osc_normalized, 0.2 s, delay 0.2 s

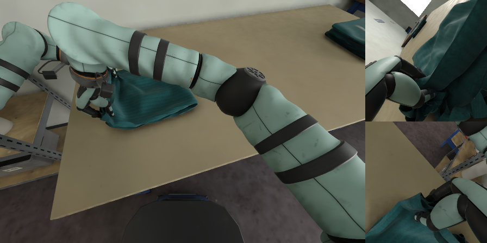R 450 217 59, 5 -20 -98, -27 94 -21, 2, tips 15 33 103, 18 47 105, 4 47 105. L 639 272 36, 12 -29 -95, -25 92 -31, 0, tips 13 -37 103, 17 -48 105, 3 -45 104. Base. Head 0 40. Camera 258 3 360, 49 0 -87, 0 -100 0

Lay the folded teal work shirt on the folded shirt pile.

[0.000, 0.000, 0.000, 0.000, 0.000, 0.000, 0.99, 0.000, 0.000, 0.000, 0.000, 0.000, 0.000, 0.000, 0.000, 0.000, -0.004, 0.017, -0.001, 0.000, 0.000, 0.000, 1.00, -0.024, 0.157, 0.082, 0.003, -0.126, 0.055, -0.003, -0.098, 0.031, 0.000, 0.000, 0.000, 0.000, 0.000]
